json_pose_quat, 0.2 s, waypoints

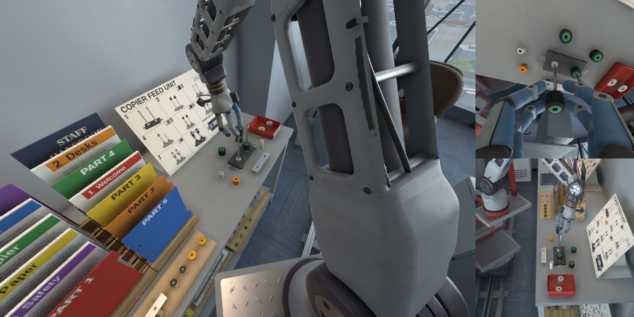R 817 109 176, -10 -28 -95, 93 -36 1, 24, tips 18 -20 146, 18 20 147, -18 22 147, -18 -22 147. Head -9 47. Camera 307 177 574, 67 -11 -73, -16 -99 0
{"arm": {"position": [0.817, 0.109, 0.176], "rotation": [0.089, 0.816, 0.557, -0.124], "gripper": 0.024, "thumb": [0.018, -0.020, 0.146], "index": [0.018, 0.020, 0.147], "middle": [-0.018, 0.022, 0.147], "ring": [-0.018, -0.022, 0.147]}, "head": [-0.162, 0.825]}

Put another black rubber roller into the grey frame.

{"arm": {"position": [0.818, 0.110, 0.167], "rotation": [0.090, 0.816, 0.557, -0.124], "gripper": 0.025, "thumb": [0.018, -0.020, 0.147], "middle": [-0.018, 0.012, 0.144], "ring": [-0.018, -0.011, 0.144]}, "head": [-0.164, 0.824]}
